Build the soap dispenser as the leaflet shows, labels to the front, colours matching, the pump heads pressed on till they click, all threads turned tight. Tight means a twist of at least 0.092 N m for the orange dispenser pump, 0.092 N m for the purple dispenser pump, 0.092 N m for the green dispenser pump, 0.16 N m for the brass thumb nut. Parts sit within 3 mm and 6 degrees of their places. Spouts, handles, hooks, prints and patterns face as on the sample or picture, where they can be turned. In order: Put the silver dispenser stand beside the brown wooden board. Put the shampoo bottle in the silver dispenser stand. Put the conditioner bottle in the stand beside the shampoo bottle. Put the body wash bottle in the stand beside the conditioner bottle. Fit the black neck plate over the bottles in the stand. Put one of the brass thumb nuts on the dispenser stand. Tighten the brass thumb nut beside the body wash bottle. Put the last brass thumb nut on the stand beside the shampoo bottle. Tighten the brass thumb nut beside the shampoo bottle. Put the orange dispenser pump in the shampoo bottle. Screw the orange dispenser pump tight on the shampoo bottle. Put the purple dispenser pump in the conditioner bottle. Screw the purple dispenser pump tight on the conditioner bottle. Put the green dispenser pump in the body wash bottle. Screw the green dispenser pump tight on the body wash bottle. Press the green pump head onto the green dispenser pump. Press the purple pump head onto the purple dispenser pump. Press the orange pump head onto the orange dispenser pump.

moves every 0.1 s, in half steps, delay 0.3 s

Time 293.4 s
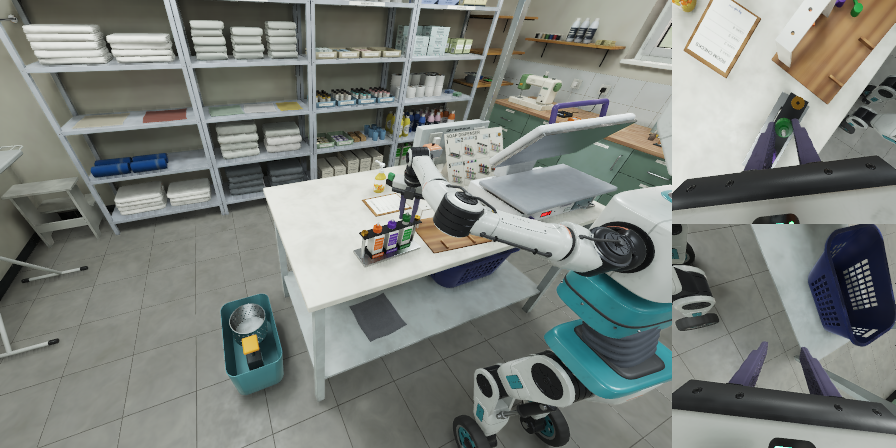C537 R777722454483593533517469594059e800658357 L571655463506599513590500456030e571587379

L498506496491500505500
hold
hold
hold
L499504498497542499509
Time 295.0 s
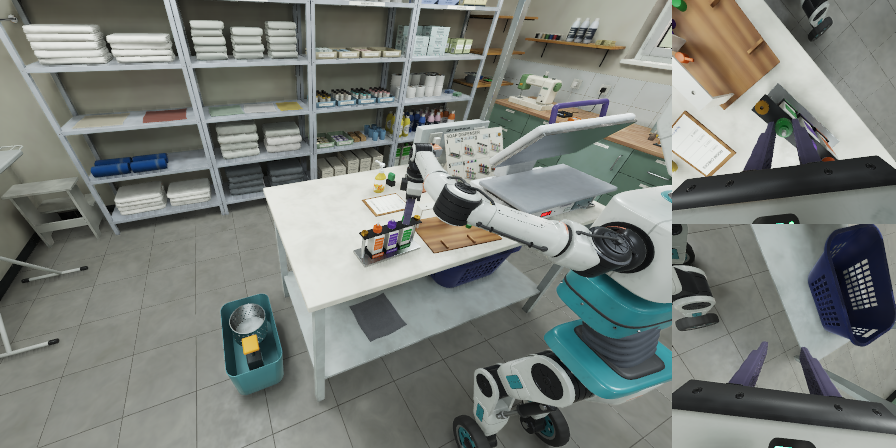C537 R777722454483593533517469594059e800658357 L571656462500600501452501412031e573587387

L500502500500554500500
L500502500500520500500
hold
hold
L500502500500498500511
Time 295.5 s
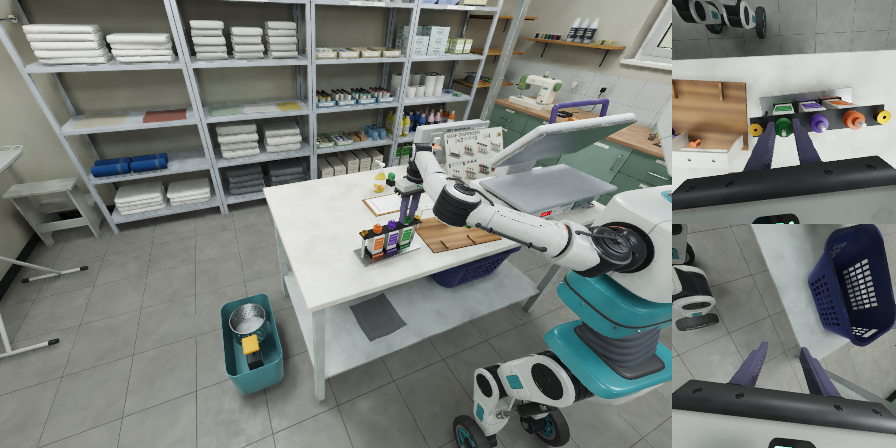C537 R777722454483593533517469594059e800658357 L571656462500600500410500456031e573588387

hold
hold
hold
L500500500500492500500
L500500500500456500500
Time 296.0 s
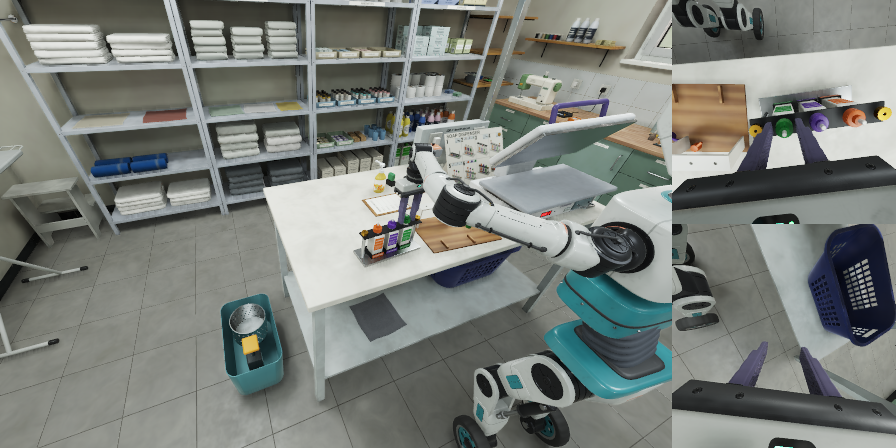C537 R777722454483593533517469594059e800658357 L571656462500600500410500456042e573588387

L498500501500416500500e503488501
L498500501500400500500
L501498502500396500500
L500500500500396500500
L500500500500396500500
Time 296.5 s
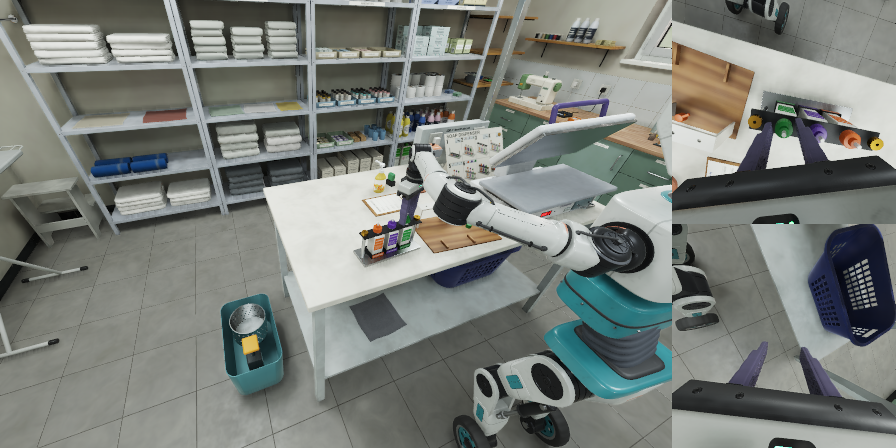C537 R777722454483593533517469594059e800658357 L570656462500600500445500416042e574587387

L500500500500396500500
L500500500500396500500e502492499
L500500500500396500500
L500498500500396500500
L500500500500396500500
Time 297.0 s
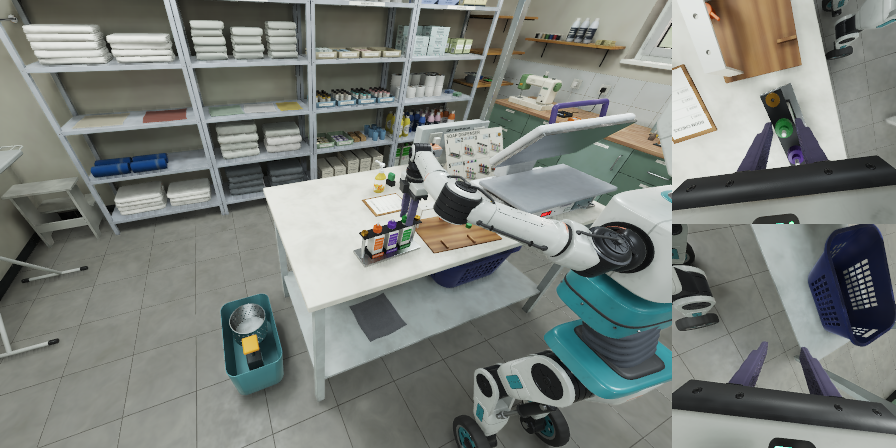C537 R777722454483593533517469594059e800658357 L570656462500600500541500409042e574586388

L500500500501394502500e502490499
L500500500501394502500
L502500499500396500500
L500500500500396500500
L500500500500396500500
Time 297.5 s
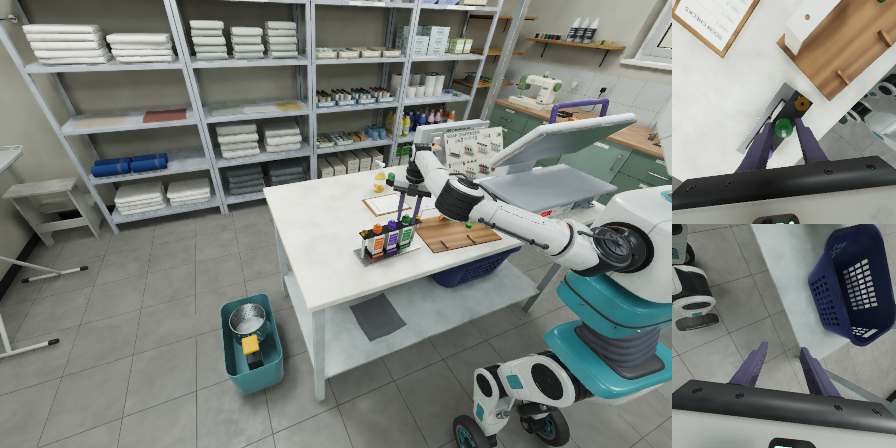C537 R777722454483593533517469594059e800658357 L571656462500600500599500487042e574584388

L500500500500396500500e503490501
L500500500500396500500
L500498500500396500500
L500500500500404500500
L500500500500440500500
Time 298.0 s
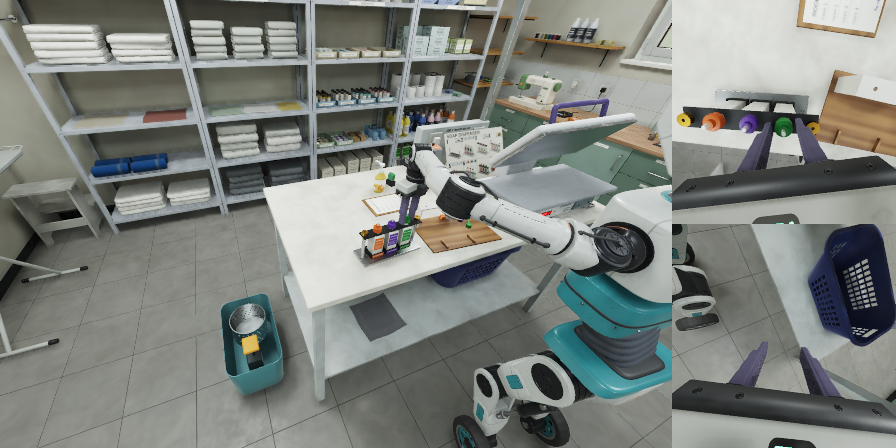C537 R777722454483593533517469594059e800658357 L571656462500600500565500576042e575583388

hold
hold
L500500500500500500487
hold
hold
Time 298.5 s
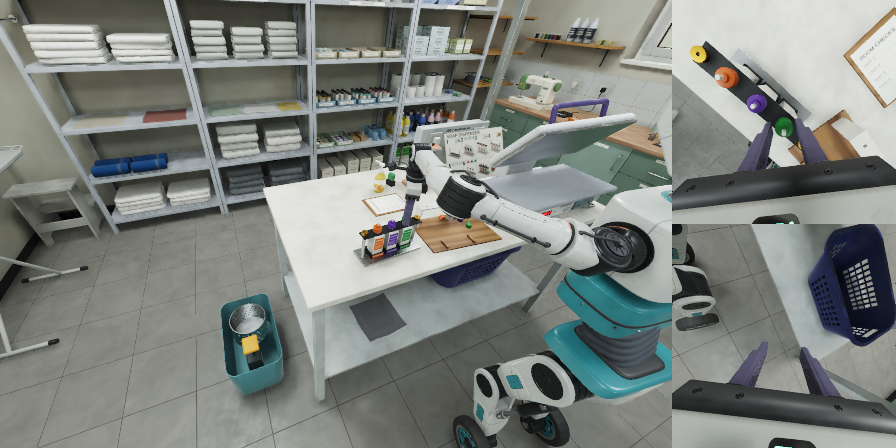C537 R777722454483593533517469594059e800658357 L571656462500600500523500597042e575583388

hold
L500500500500508500500
L500500500500544500500
L500500500500584500500e500500500
L500500500500602500500
L500500500500604500500
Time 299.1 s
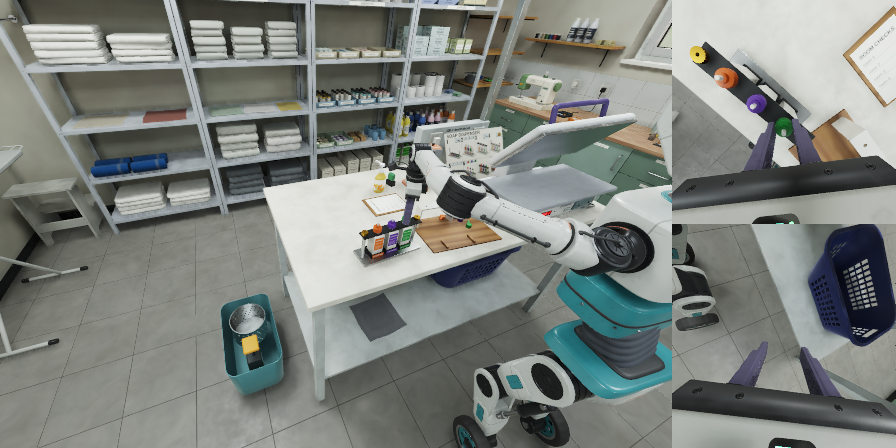C537 R777722454483593533517469594059e800658357 L571656462500600500537500593031e574583388

L500502500500604500500
L500500500502604499500e499502498
L500500500502604499500
L501500502500604500500
L501500502500604500500
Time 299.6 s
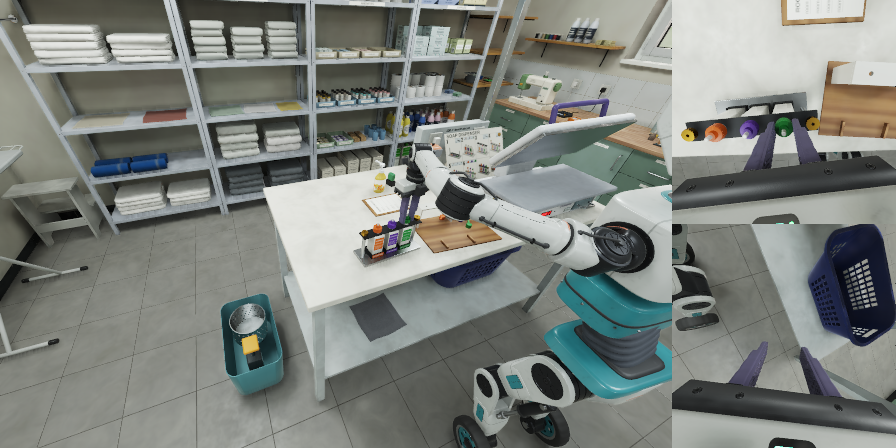C537 R777722454483593533517469594059e800658357 L571656462500600500598500520031e574584388

L500500500500604500500
L499500498500604500500e499500498
L500500500499604498500
L500500500499604498500
L500502500500604500500
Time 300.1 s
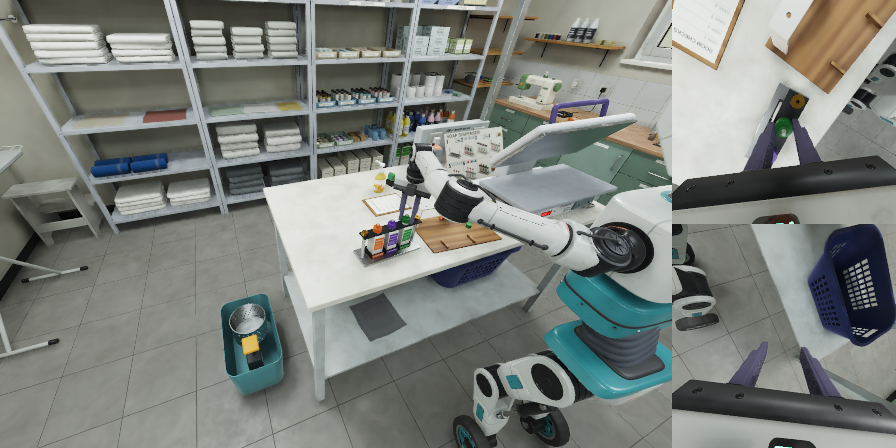C537 R777722454483593533517469594059e800658357 L571656462499600500576500435031e574585387

L500502500500604500500
L502500499500604500500e500498500
L500500500500604500500
L500500500500604500500
L500500500500604500500
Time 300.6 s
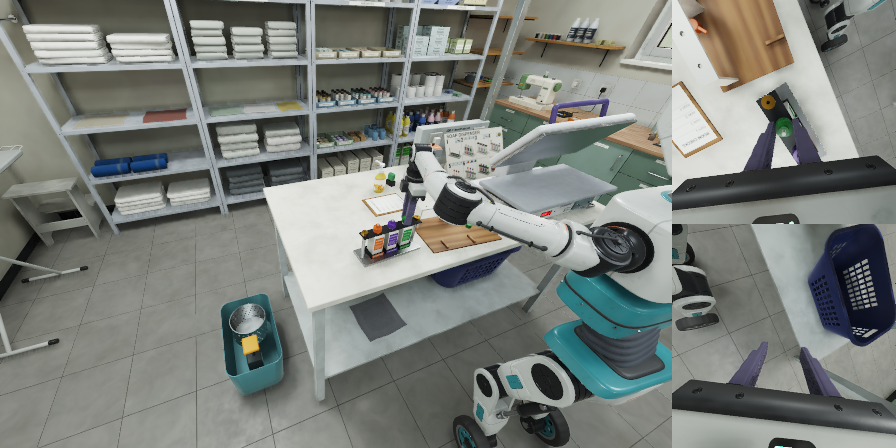C537 R777722454483593533517469594059e800658357 L571656462500600500487500401031e573587387

L500500500500598500500
L500500500500560500500
L500500500500520500500
hold
hold
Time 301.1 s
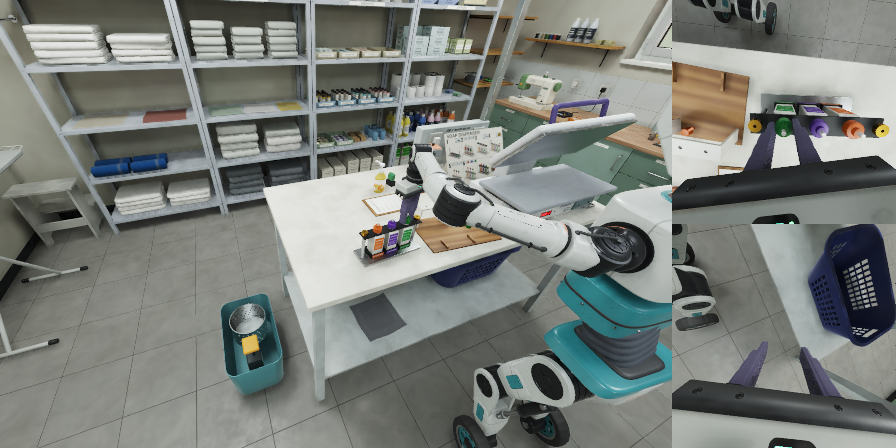C537 R777722454483593533517469594059e800658357 L571657462500600500411500454031e573588387

L500500500500498500512
hold
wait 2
L500500500500494500500
L500500500500456500500e502492504
L500500500500416500500
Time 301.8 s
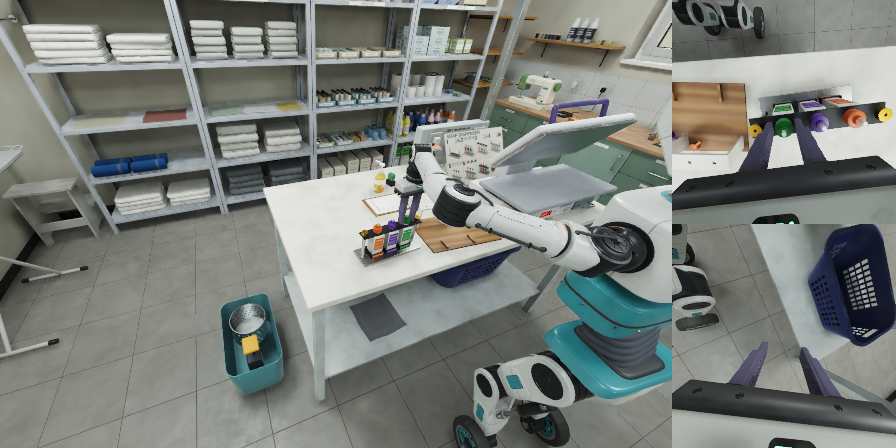C537 R777722454483593533517469594059e800658357 L571657462500600500411500455043e573588387

L500498500500400500500
L500500500500396500500
L500502500500396500500e502492504
L502500499500396500500
L500498500500396500500
